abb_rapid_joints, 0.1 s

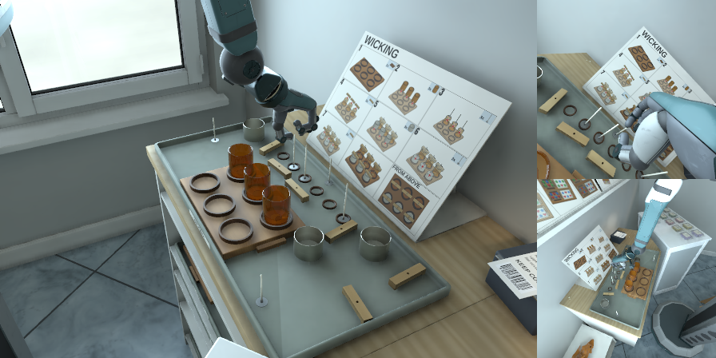R joints -22 74 93 -28 0, 595 230 123, 7 3 -100, 93 37 7, 6, tips 18 31 105, 18 60 107, 6 43 73. Torso joints 936. Camera 426 -598 627, 11 81 -58, 99 -13 0
MoveAbsJ [-21.7,73.5,93.1,-27.8,0.1], vmax, fine, tool0;
g_MoveTo 5.8;
Set_thumb [17.6,31.0,105.5];
Set_index [18.2,60.1,106.7];
Set_middle [5.9,43.4,73.3];
Set_torso [935.7];

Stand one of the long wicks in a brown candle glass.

MoveAbsJ [-21.8,74.8,90.2,-26.4,0.2], vmax, fine, tool0;
g_MoveTo 4.8;
Set_thumb [17.6,31.8,106.1];
Set_index [17.7,60.2,107.2];
Set_middle [6.8,43.6,74.0];
